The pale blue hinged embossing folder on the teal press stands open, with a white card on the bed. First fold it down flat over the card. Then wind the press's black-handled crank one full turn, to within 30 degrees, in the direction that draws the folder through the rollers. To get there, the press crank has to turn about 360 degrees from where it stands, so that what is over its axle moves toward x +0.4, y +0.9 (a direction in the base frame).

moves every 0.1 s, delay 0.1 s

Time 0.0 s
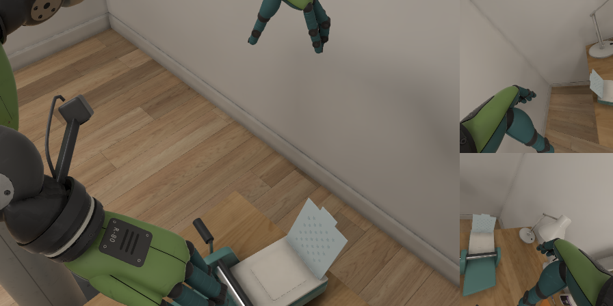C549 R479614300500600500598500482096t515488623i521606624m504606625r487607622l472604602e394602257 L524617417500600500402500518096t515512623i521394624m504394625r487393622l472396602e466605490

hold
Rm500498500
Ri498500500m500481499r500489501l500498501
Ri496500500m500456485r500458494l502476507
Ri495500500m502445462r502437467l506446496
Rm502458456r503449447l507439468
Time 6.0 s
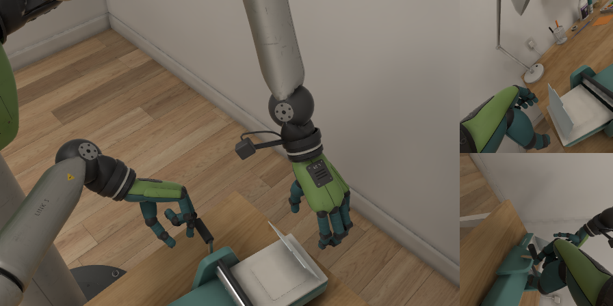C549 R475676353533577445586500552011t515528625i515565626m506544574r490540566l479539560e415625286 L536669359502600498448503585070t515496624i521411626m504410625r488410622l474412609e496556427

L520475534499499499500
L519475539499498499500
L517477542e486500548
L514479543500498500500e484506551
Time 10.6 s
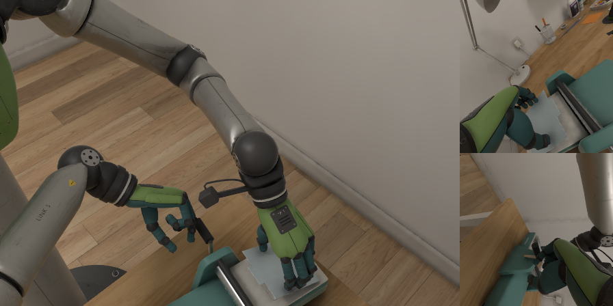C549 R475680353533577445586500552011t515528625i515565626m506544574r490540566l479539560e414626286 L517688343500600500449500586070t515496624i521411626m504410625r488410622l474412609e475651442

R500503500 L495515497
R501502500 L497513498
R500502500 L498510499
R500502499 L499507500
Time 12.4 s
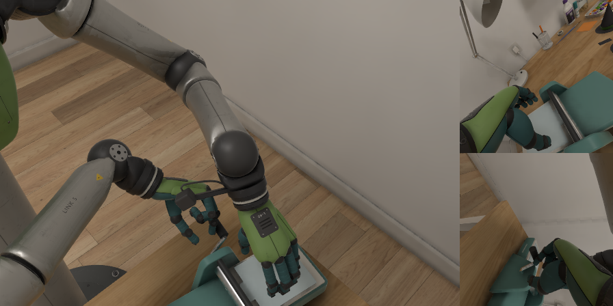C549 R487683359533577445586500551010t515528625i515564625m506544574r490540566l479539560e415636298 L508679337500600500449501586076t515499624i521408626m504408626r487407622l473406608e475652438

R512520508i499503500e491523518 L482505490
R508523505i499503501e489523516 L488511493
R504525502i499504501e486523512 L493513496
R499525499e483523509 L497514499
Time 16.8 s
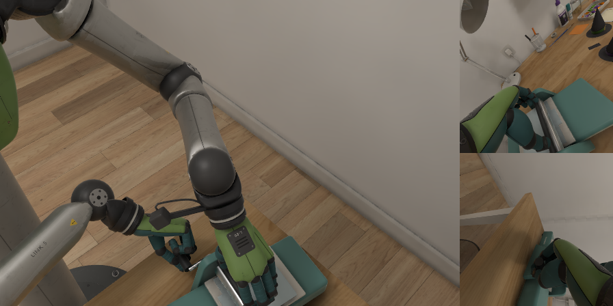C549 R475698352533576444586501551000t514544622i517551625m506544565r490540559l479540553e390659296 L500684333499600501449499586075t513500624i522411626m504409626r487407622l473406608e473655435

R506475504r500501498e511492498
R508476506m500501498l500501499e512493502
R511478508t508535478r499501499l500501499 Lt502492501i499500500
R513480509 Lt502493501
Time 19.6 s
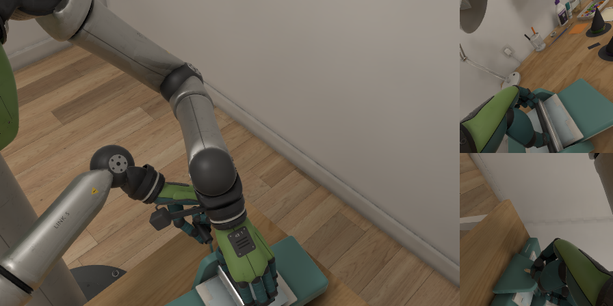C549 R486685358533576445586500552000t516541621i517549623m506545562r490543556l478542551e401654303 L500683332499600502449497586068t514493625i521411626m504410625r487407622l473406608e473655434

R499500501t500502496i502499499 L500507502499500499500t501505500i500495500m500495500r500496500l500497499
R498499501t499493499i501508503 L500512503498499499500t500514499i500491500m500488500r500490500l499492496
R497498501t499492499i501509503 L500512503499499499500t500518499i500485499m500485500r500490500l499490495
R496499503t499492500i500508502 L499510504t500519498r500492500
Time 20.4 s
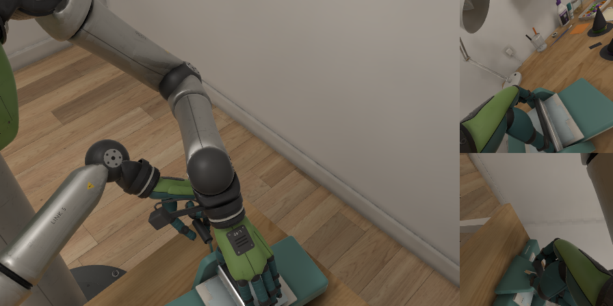C549 R483684362533577445586500552012t515527621i517564626m506544566r490542558l478541553e401655305 L500683333500600501448500586096t516515622i521398625m504394625r487393622l472396603e473655435

R490494517t500482502i499519500m500500504l500499503 L503478506t499500501i500496499m500498500
R489490518t500482502i499518500m500500505r500500504l500500503 L504473513t500495502m500501500
R487483519t500482501i499517500r500500502l500500502 L507472523
R487478517t501483501i500517500r500500502 L509472529
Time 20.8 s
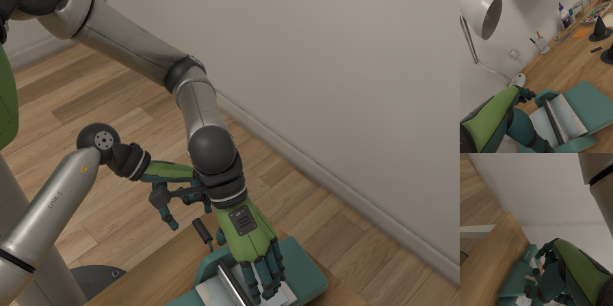C549 R478679369533577445586500552046t514504624i515588626m506543573r490541564l478540557e402656310 L503672339500600500448500586096t515513623i521394624m504393625r487393622l472396603e476651440

R488475516t500483499i500516498e509495510 L510476532
R489476513i500512497l501500501 L510480531
R492482509i500506498r500499501 L508486525
R495488505 L507491518
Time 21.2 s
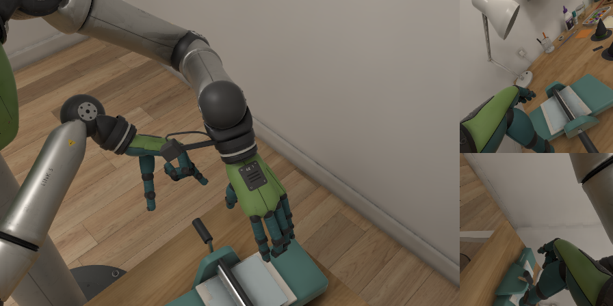C549 R473670375534577445586500552068t514488623i515601625m506543574r490541565l479540559e404654313 L506664351500600500448500585096t515512623i521394624m504393625r487393622l472396603e477646449

R497493503t501500500l500499501 L504496510
hold
hold
hold
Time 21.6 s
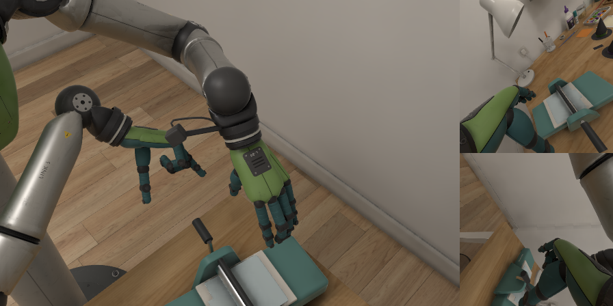C549 R472667376533577445586500552070t515488623i515604624m506543574r490540566l479539560e405654315 L508662354500600500448500586096t515512623i521394624m504393625r487393622l472396603e477643453

hold
hold
hold
hold
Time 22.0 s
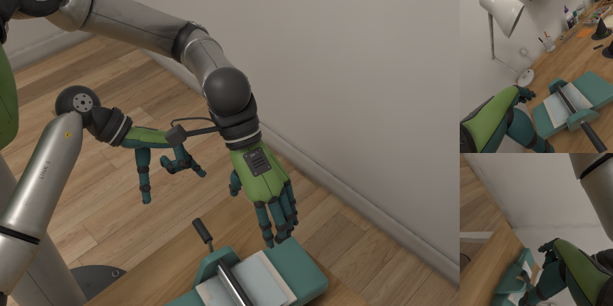C549 R472668376533576445586500552070t515488623i515604624m506543574r490540566l479539560e405654315 L508662354500600500448500586096t515512623i521394624m504393625r487393622l472396603e477643453

hold
hold
hold
hold
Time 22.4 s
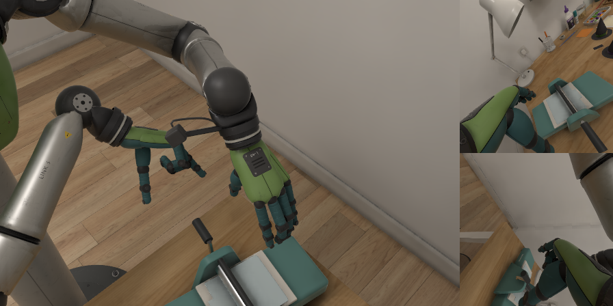C549 R472668376533576445586500552070t515488623i515604624m506543574r490540566l479539560e405654315 L508662354500600500448500586096t515512623i521394624m504393625r487393622l472396603e477643453

done
